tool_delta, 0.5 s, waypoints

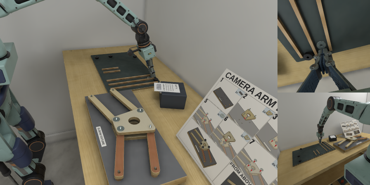R 103 511 1009, 31 94 12, -36 0 93, 0. Base. Camera 541, 3 53 85, 100 -5 0

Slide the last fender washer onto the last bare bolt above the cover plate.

R579500472500500500500 B500500500
